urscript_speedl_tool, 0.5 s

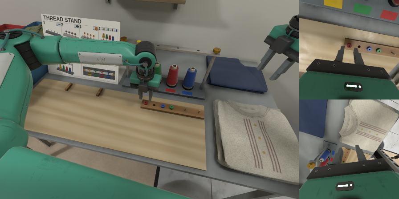R 381 283 357, 0 100 0, 29 0 -96, 42. L -12 469 406, -1 100 0, 98 1 -21, 30. Base. Head 15 50. Camera 538, 1 77 64, 100 -1 0

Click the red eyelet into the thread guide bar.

speedl(in_tool([0.000, 0.000, 0.000, 0.00, 0.00, 0.00]), a=5) # right
rq_move(158) # right
speedl(in_tool([0.000, 0.001, 0.043, 0.00, 0.00, 0.00]), a=5) # left
rq_move(185) # left
set_base([0.000, 0.000, 0.000])
set_head([0.00, 0.00])
